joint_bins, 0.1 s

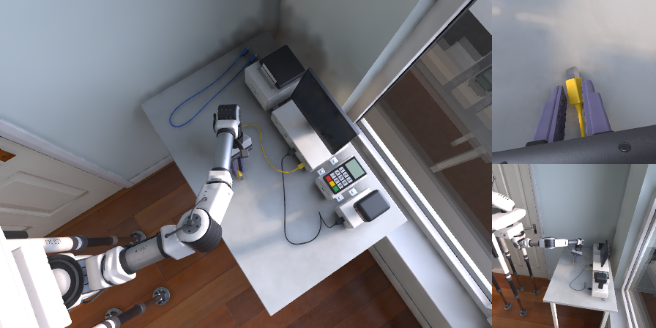R joints 12 105 -115 77 -78 107 134, 762 100 25, -17 -58 -80, -94 -14 31, 18. Torso joints 600. Base. Camera 685 -113 1182, 9 19 -98, 89 -46 0

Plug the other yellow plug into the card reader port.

128 128 128 128 128 128 128 41 128 128 128 128
